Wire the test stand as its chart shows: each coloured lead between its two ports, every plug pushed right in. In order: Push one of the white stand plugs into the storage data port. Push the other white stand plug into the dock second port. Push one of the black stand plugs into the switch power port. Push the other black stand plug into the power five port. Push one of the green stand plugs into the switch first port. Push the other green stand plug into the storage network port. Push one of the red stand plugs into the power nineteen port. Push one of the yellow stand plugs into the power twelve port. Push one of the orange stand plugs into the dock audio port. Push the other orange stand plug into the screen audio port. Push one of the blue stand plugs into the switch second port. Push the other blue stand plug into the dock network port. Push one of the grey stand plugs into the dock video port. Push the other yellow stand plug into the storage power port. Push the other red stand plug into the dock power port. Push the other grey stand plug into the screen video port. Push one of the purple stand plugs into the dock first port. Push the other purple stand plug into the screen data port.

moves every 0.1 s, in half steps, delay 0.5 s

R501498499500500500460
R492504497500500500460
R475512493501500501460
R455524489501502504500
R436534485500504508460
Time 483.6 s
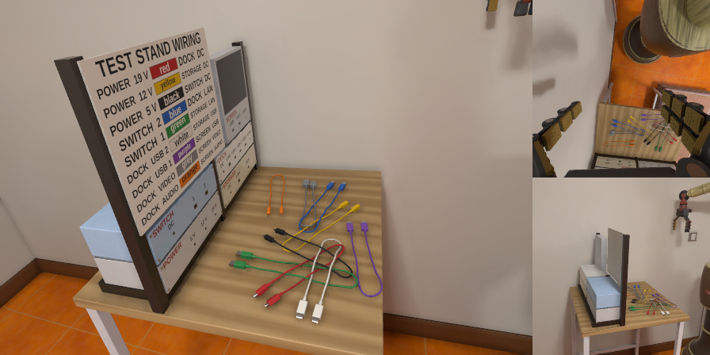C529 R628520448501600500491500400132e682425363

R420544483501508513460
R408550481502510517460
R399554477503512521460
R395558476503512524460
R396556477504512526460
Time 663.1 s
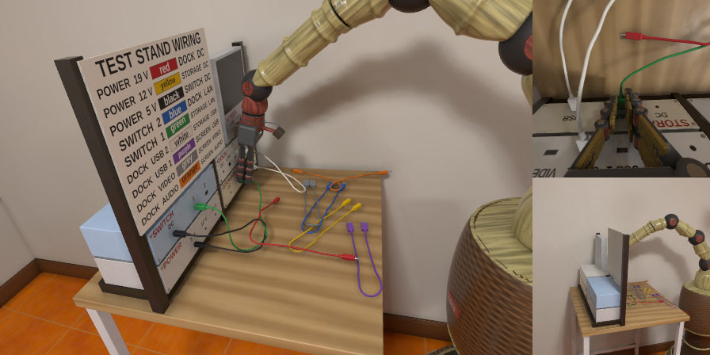C529 R473616471477597507473500404015e568497419

R512476495500510500500
R522462488500524500500
R531454480500542500500
R537454475500558500496
R538456471499570499500
R540460467499578499500
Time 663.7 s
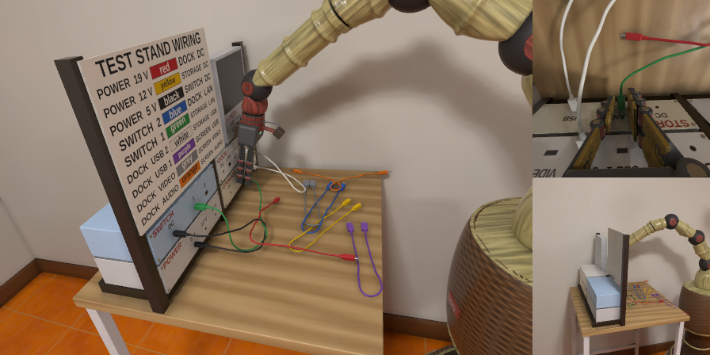C529 R473616471478597507473500404023e568497419

R540466464499582499500
R542480463499584499500
R540500464499584499500
R536522468499582499500
R527540476499580499500
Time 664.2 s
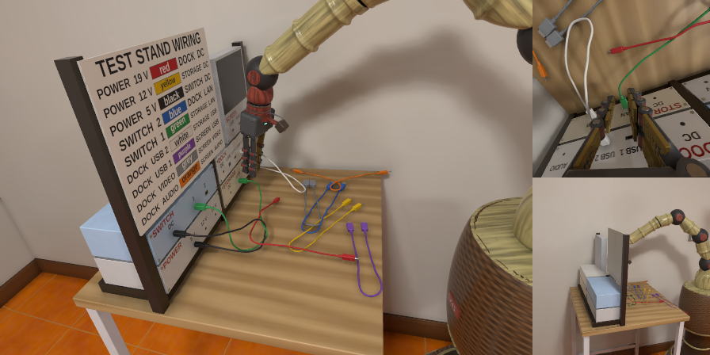C529 R482605466483597516432500427023e576487410

R518550484499578499500
R510552491497570500500
R506552495499560501500
R506548497500550500500
R503542497500536500500
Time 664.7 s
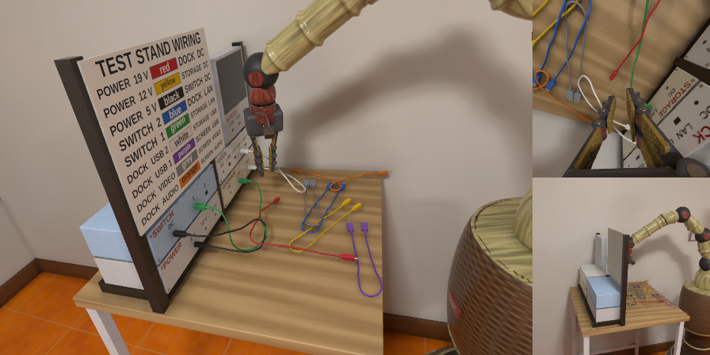C529 R491605457498597523400500492019e576486405

R501536499500518500500
R501524499
R503510497
R501498499
R501496499
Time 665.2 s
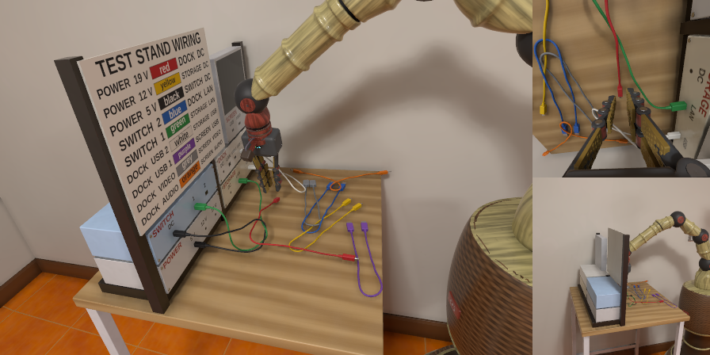C529 R493619455511597520411500546019e567495408

hold
R501500499497498503500
R503502500488492508500
R505504503478488512500
R505504503475486514500
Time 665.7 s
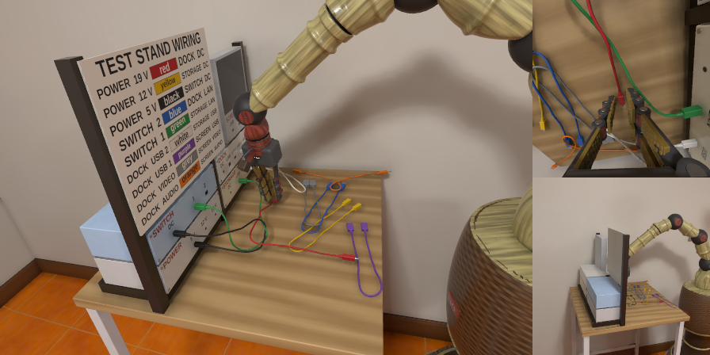C529 R493624455512597520413500550019e565497409

R504506502477486513500
R503508500485490508500
R503510500
R501510499
R501508499
